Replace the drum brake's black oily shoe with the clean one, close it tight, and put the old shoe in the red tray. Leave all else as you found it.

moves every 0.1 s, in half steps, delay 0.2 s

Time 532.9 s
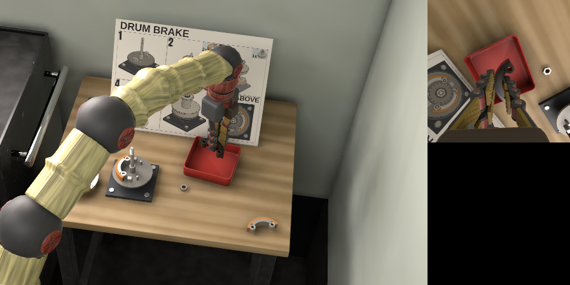C549 R520843548500600499438499422014e460742467

hold
hold
R498496499
hold
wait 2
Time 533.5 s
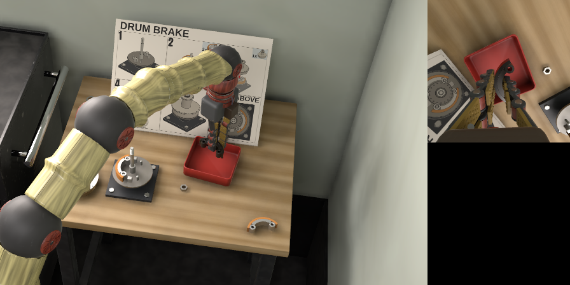C549 R520843548500600499438499422014e460742467

R500510500
R502524501
R503542503
R503550503
R500550500
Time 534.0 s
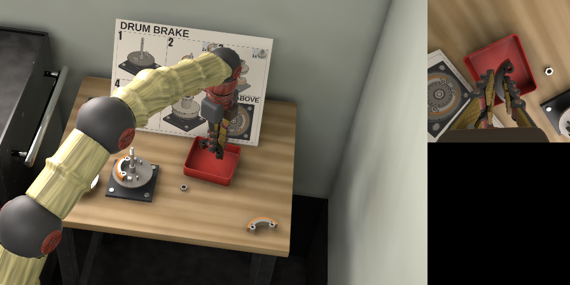C549 R520847549500600499438499422014e461744469

R498540499
R497526497
R500514497
R500506497
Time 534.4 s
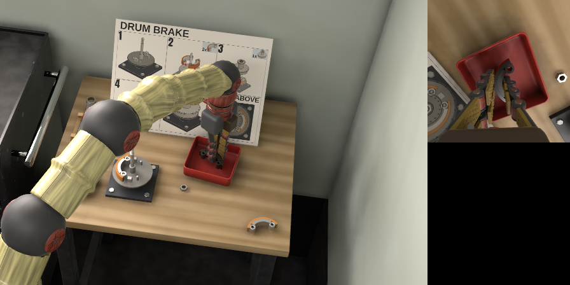C549 R521857549500600499438499422014e462748471

R500500497500500500515
hold
hold
hold
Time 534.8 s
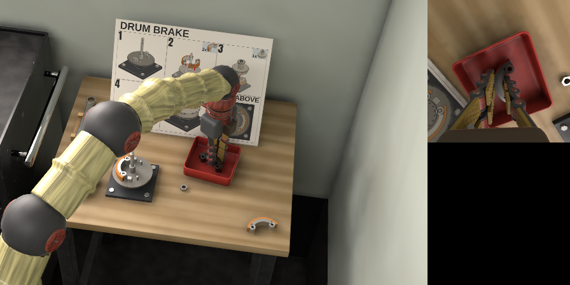C549 R521859549500600499438499422014e463749471

hold
hold
hold
hold
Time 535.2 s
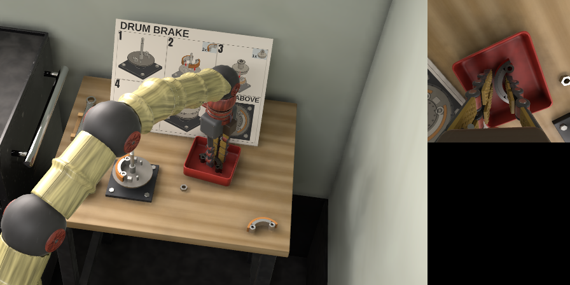C549 R521859549500600499438499422026e463749471

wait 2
R498482499
R500466497
R506448487503494500500
R516444472500486500500
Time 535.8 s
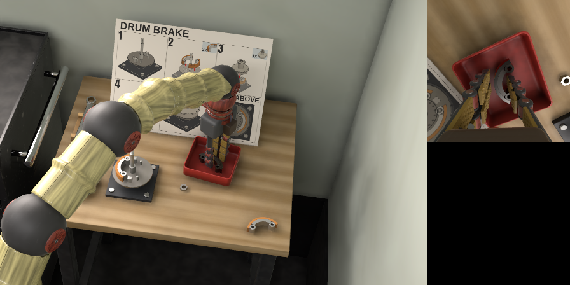C549 R521857549500600499438499422029e462747470

R531456448500474500500
R545476428500464500500
R550486414499460502500
R552484416500458500503
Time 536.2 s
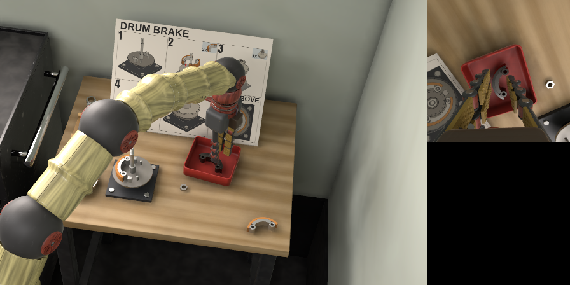C549 R525848541500600500450500414029e463741463

R549486416500456500500
R548490415498456499500
R549496416498456499500
R548502418498458499500
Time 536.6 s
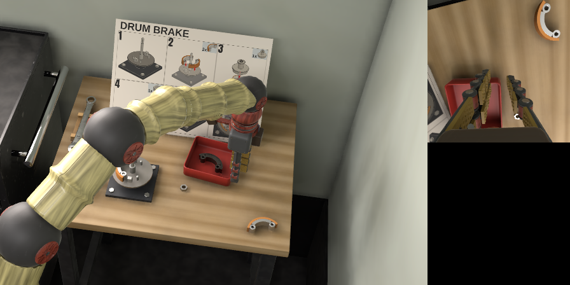C549 R535846525499600501476501403029e466737455

R544508425498462499500
R537512437498466499500
R526512454497474500500
R516508469498484499500
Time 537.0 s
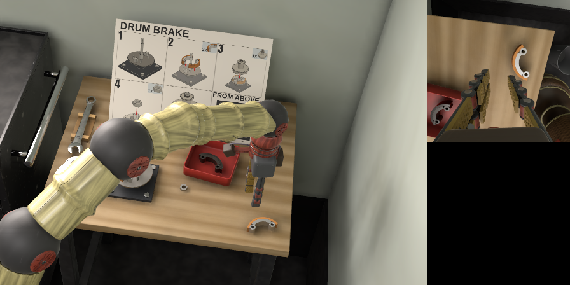C549 R547847506500600501510501401032e471736446

R504502485498492499500
R499496494
hold
hold
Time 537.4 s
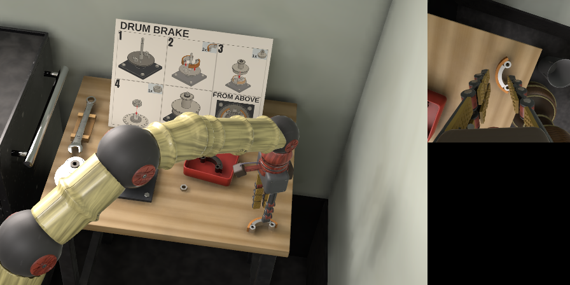C549 R550849501499600500521500402032e472736445

hold
hold
R496496499
R494496501
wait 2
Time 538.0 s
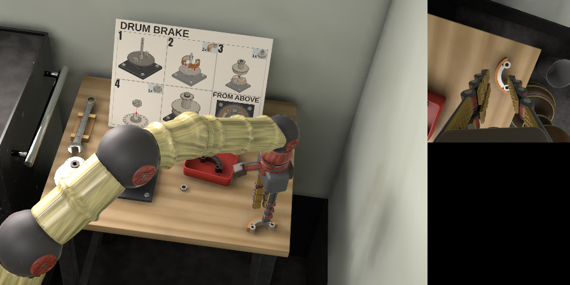C549 R550849500499600499521500402032e472736445

hold
R496512499500502500495
R494528498500504500492
R493536499500504500500
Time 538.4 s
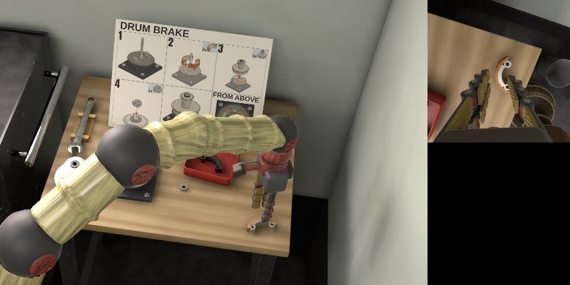C549 R550850501500600499520500402032e472736445

R496532499501504498500
R496528499
R496522499
R496510499
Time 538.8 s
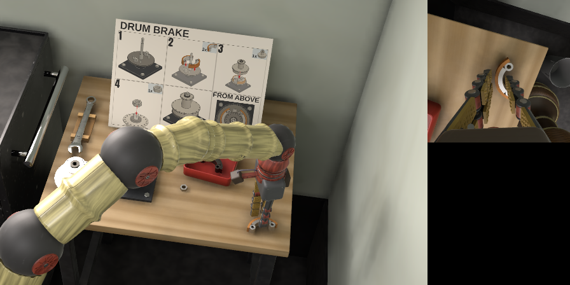C549 R549858501500600500518500402024e473738446

hold
R498496499
R498496499500500500476
hold
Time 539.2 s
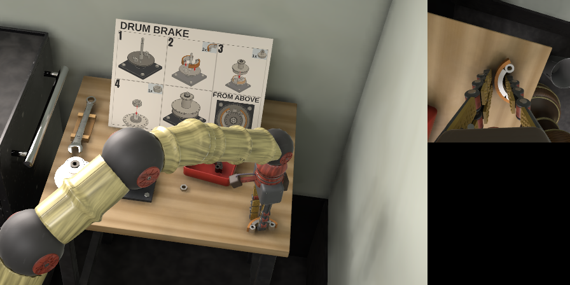C549 R549860501500600500518500402024e474740446

hold
hold
hold
hold
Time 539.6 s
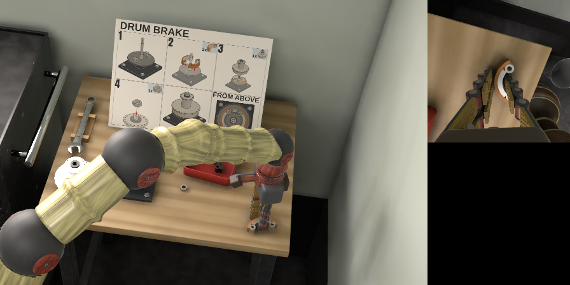C549 R549860501500600500518500402015e474740446

hold
hold
hold
hold
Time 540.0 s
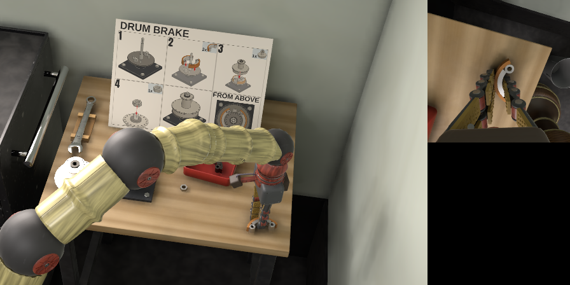C549 R549860501500600500518500402014e474740446

R497480500
R492466501500504500500
R470456511500524500500
R442460522500544500500
R421466533500560500500
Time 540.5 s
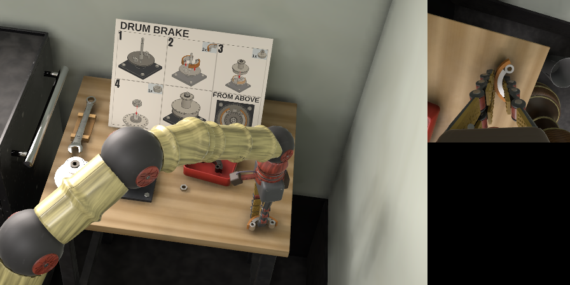C549 R549857501500600500517500401014e473738446

R410472537500570500500
R408476538499576502500
R408476538500576503500
R407476537502576501500
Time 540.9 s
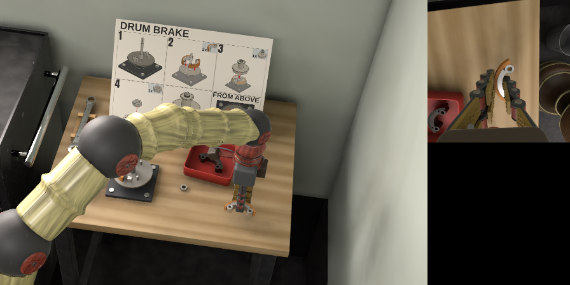C549 R533850507501600500475500403014e463731446

R407474537502576501500
R407474537502576501500
R407476537500576503500
R407476537500576503500
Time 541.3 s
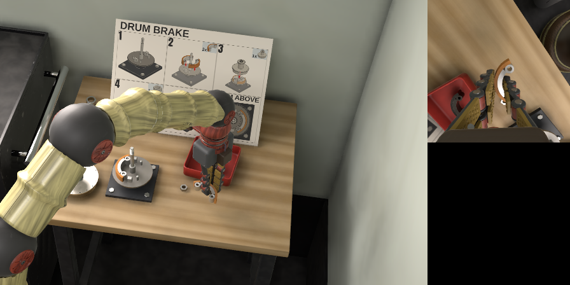C549 R514846516501600500426500433014e452726447

R408476538502576501500
R412480534502568501500
R419486529500556503500
R432498519500532503500
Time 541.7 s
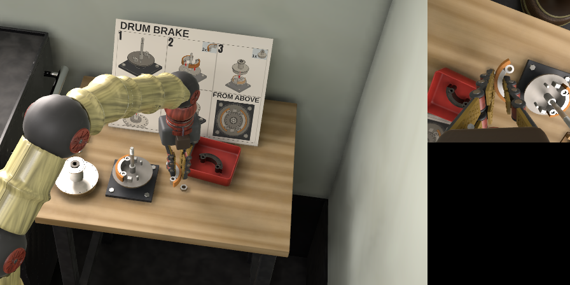C549 R494841525501600499401500483014e442722447

R447510508502512501500
R466518500
R480516499
R493510499
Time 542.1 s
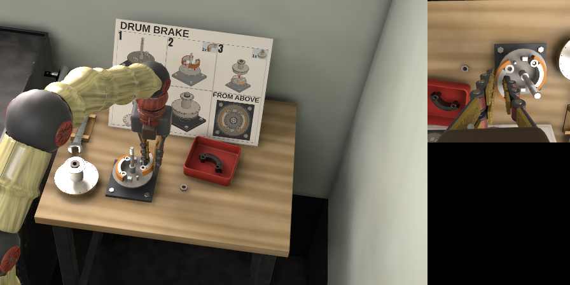C549 R478841530500600499400500510014e435721448

R498502499
hold
hold
hold
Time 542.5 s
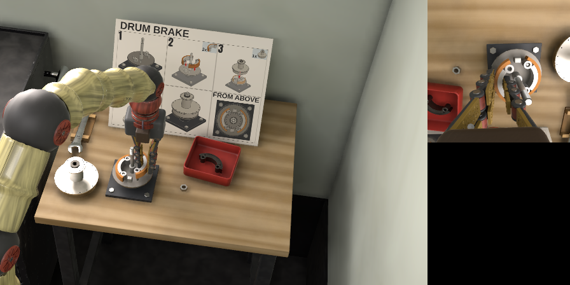C549 R476844530500600500401500510014e435721449

hold
R503496497
R504496495
hold
R503498497
hold
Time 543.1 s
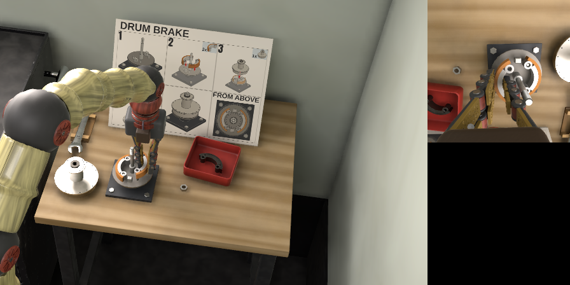C549 R476844530500600500401500510014e435721449

hold
R500498497
R501502496500502500500
R501506496
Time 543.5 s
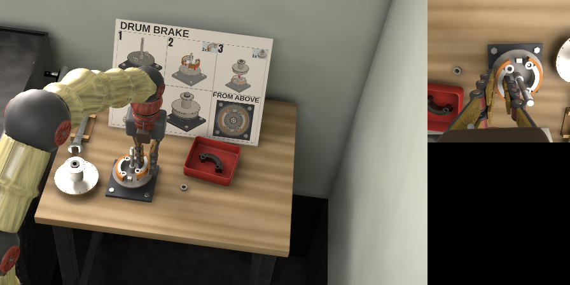C549 R476844530500600500401500510014e435721449

R500508497
R500506497
R503508497
R503508497
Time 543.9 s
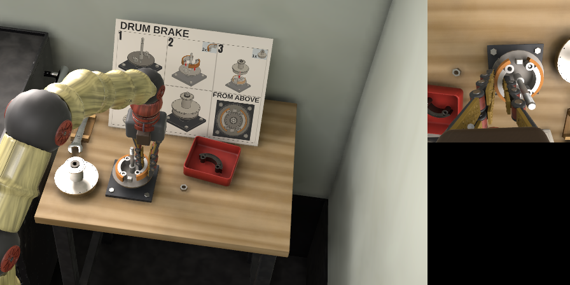C549 R476846529500600499401500511014e435722449

R503506497
R501506496
R501508496
hold
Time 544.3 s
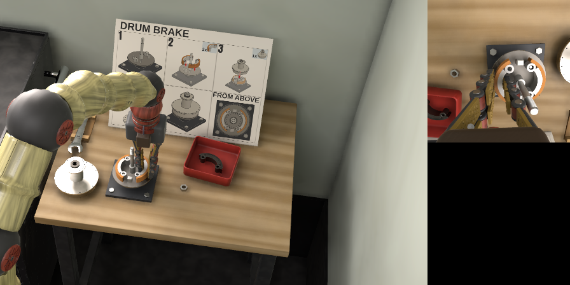C549 R476848529500600500401500511014e436722450

hold
R503500497499500502510
R503498497499500502507
hold
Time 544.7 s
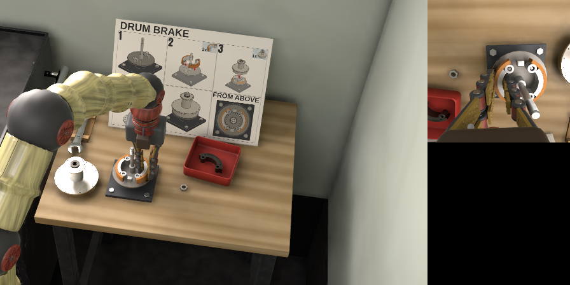C549 R476849529500600500401500511014e436723451

hold
hold
hold
R500496497
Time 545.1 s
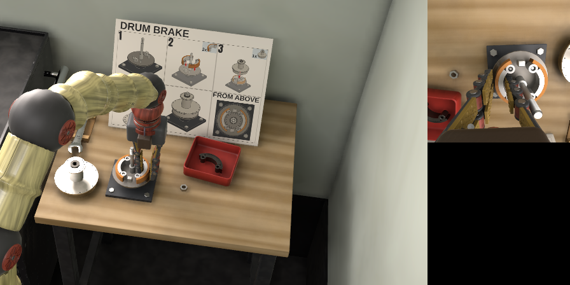C549 R477849529499600499401499511021e436723451

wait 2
R501484498
R503468497
R508454496
R514444496501496498503
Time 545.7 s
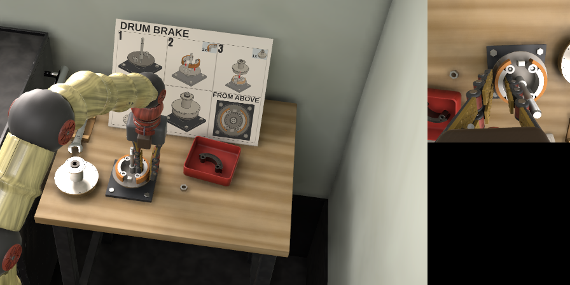C549 R476848529499600499401499511021e436723451

R517428496504478498500
R514412496508456496509
R503406497511436493500
R488408495511424491512
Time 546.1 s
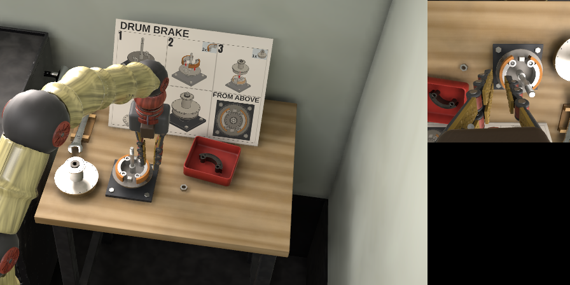C549 R479834529500600501400500500022e433717443

R465422492512420489500
R444436489513418487508
R425454484511418483500
R413464482510418482508
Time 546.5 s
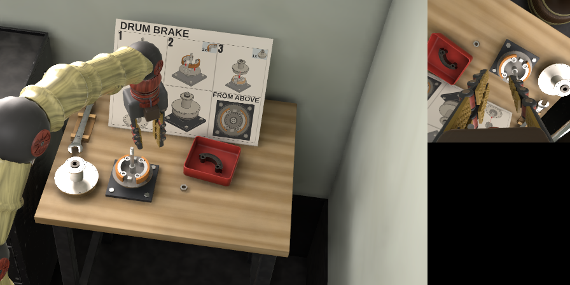C549 R474817528504599512416510446037e425710430

R407468480510418482500
R407468480509420479508
R407468480509420476500
R407472480509420476508
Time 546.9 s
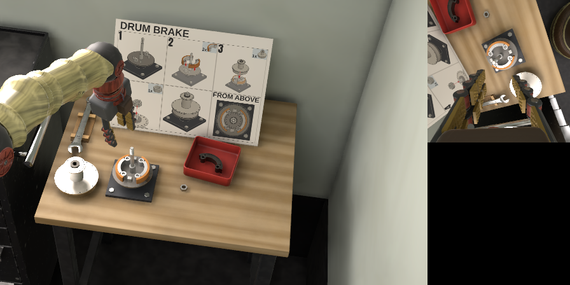C549 R455809525507597524465525410048e415706414

R418484483508422475500
R432502485509424471508
R451528490508424468500
R468554492507424467508
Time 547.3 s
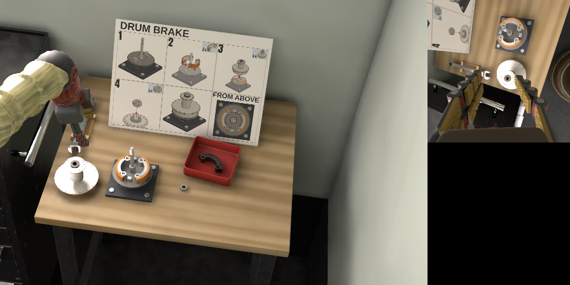C549 R436805522510593535527531409059e410706399

R485576496507424467500
R497590497508426465507
R501590498508432465500
R503580497507442467503
